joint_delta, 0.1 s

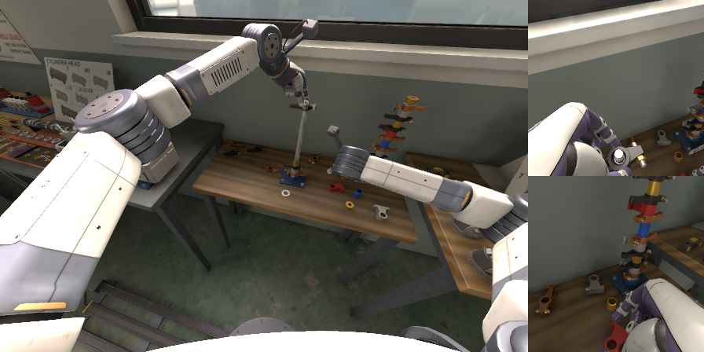R joints 64 57 -73 117 29 -94 136, 580 -302 133, 47 17 -86, 34 -94 1, 22, tips 15 21 125, 15 73 126, 7 44 74, -10 40 66, -21 39 60. L joints 99 -1 -78 51 92 -58 40, 665 -173 345, -19 -46 -87, -93 37 0, 13, tips 15 -28 124, 15 -66 125, 7 -45 63, -10 -43 56, -22 -42 51. Torso joints 592. Base. Head -4 46. Camera 131 -6 584, 69 -5 -72, -7 -100 0

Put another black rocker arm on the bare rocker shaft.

R500499500499500500500499t500500500i500500500m500500500r500500500l499500500 L464512489529475528512487t501483495i503516495m500500500r500500500l501501501 B500500500 E500500
